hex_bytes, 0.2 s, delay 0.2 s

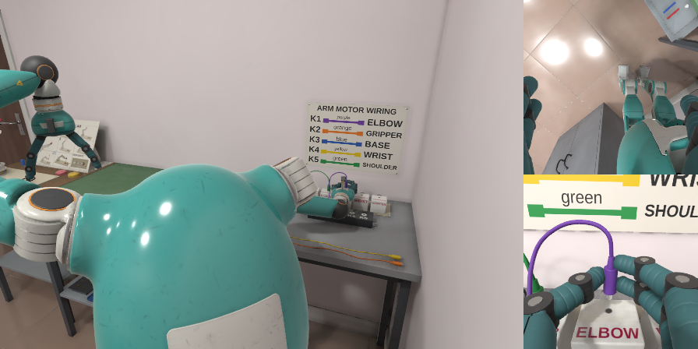R 353 531 1235, 35 -1 94, 93 -7 -35, 6, tips 0 -13 145, 12 10 146, -12 11 146. L -510 274 763, 0 100 0, 91 0 42, 126, tips 0 75 145, 12 -74 147, -12 -74 147. Base. Camera 1453, 0 36 93, 100 1 0

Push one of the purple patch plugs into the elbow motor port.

7BE7FC7FE800800800FFF800800800800800800800800800800800800800800800000800800800800800800800800800800800800
